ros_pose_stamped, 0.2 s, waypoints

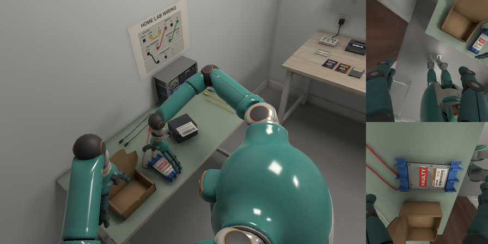R 453 -192 72, 3 12 -99, -96 28 0, 126, tips 0 -101 126, 12 101 130, -12 102 129. L 406 169 360, 0 0 -100, 0 -100 0, 126, tips 0 75 145, 12 -74 147, -12 -74 147. Base. Camera 12 481 1077, 30 -65 -70, -94 -32 -9
right_pose: {position: {x: 0.4532, y: -0.1920, z: 0.0719}, orientation: {x: -0.597, y: 0.799, z: 0.039, w: 0.050}}
right_gripper: {position: 0.1261}
right_thumb: {thumb_x: 0.0000, thumb_y: -0.1014, thumb_z: 0.1260}
right_index: {index_x: 0.0115, index_y: 0.1007, index_z: 0.1297}
right_middle: {middle_x: -0.0115, middle_y: 0.1022, middle_z: 0.1287}
left_pose: {position: {x: 0.4059, y: 0.1687, z: 0.3602}, orientation: {x: -1.000, y: 0.000, z: 0.001, w: 0.002}}
left_gripper: {position: 0.1261}
left_thumb: {thumb_x: 0.0000, thumb_y: 0.0751, thumb_z: 0.1454}
left_index: {index_x: 0.0115, index_y: -0.0740, index_z: 0.1466}
left_middle: {middle_x: -0.0115, middle_y: -0.0740, middle_z: 0.1466}
base: {forward: 0.0000, left: 0.0000, turn_left: 0.000}

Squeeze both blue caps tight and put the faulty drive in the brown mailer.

right_pose: {position: {x: 0.4525, y: -0.1917, z: 0.0619}, orientation: {x: -0.596, y: 0.801, z: 0.038, w: 0.052}}
right_thumb: {thumb_x: 0.0000, thumb_y: -0.0963, thumb_z: 0.1301}
right_index: {index_x: 0.0115, index_y: 0.0946, index_z: 0.1327}
right_middle: {middle_x: -0.0115, middle_y: 0.0961, middle_z: 0.1318}
